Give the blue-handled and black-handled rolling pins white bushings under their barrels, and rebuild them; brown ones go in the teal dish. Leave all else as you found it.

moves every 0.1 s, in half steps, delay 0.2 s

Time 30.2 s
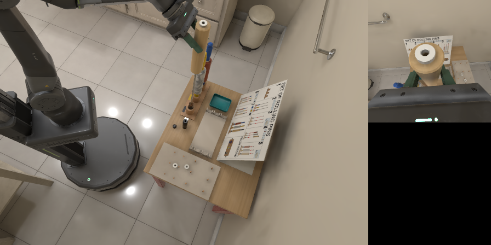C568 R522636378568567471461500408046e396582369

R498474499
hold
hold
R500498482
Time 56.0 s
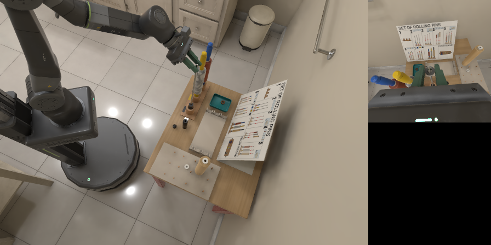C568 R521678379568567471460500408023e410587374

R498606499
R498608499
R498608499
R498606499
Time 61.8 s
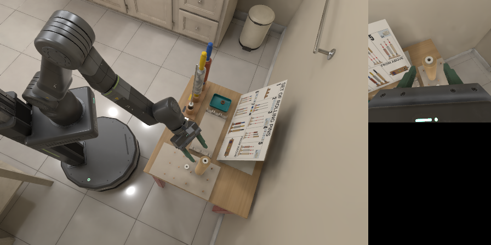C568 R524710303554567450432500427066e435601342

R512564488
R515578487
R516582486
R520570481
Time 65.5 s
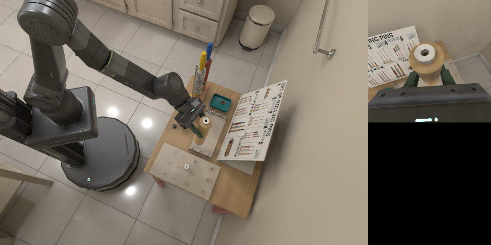C568 R528688324560567456441500420046e421591357

R490410566500492500500
R491410564500490500500
R491410564500490500500
R491408564501490498500
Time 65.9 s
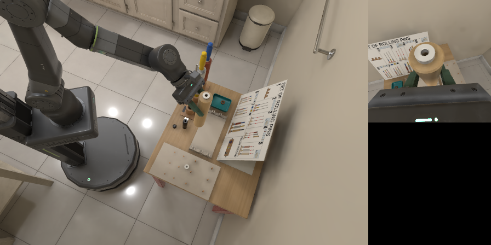C568 R526670339562567460446500416046e409585363

R492408567501490498500
R492410567500490500500
R492412567498492499500
R490414571499492497500
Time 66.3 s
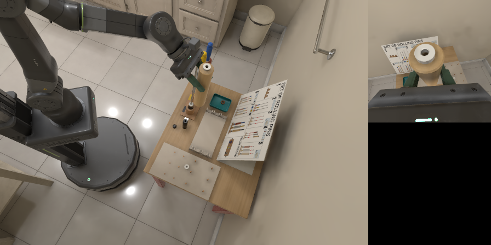C568 R525650353565567465452500412046e399583365

R487416572501492498500
R487422572500492500500
R488430570500494500500
R491448554500496500500
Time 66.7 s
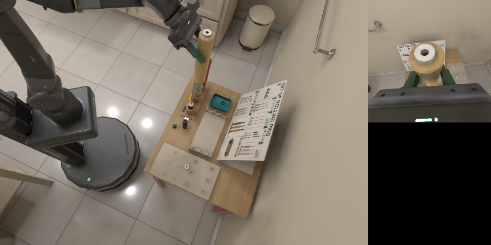C568 R523633368567567469458500409046e395582367

R492466534
R495484515501498498500
hold
hold
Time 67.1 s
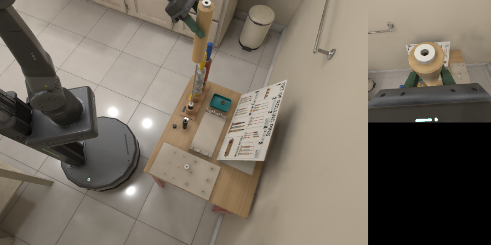C568 R521623379568567470460500408046e394582369

hold
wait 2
R499498497
R498498495
hold
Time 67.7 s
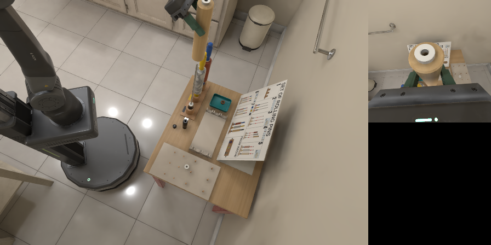C568 R521623379568567471461500408046e394582369

hold
hold
R497512501
R497528501
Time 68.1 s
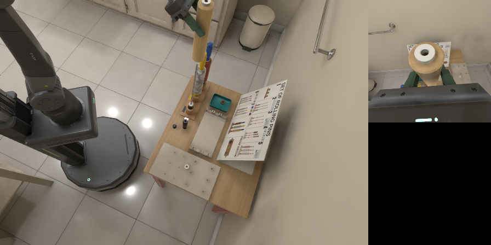C568 R522623378568567471461500408046e394582369

R498540499
R498544499
R498542499
R497538501
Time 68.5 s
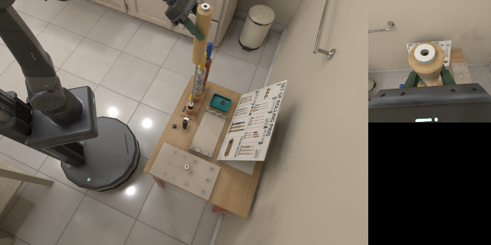C568 R522630378568567471461500408046e395582369

R498552499
R496574498
R498592499
R497602501
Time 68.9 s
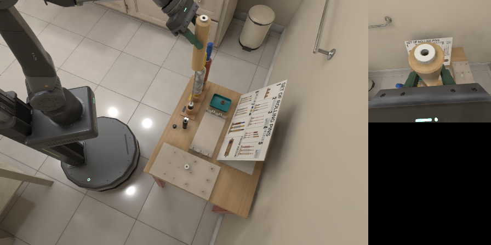C568 R522641378568567471461500408046e397582370

R497604501
R496606498
R496604498
R496602498
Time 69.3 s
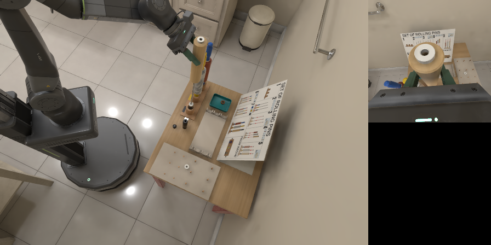C568 R522663378569567471461500408046e405585372

R497590501
R497574501
R496560498
R496556498
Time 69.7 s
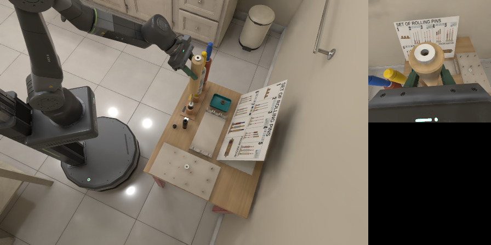C568 R522685378568567471460500408046e415589375

R496570498
R498586499
R498584499
R497570501
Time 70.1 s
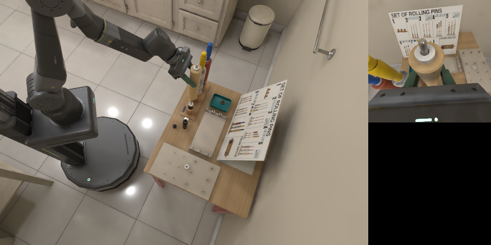C568 R522700378569567471460500408046e426595376

R496546500
R496526500
hold
R498500499
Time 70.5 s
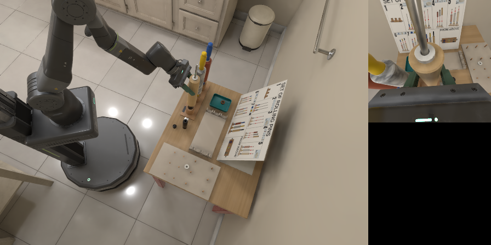C568 R522713378569567471460500408046e434600377

hold
hold
R498498499500500500520
hold
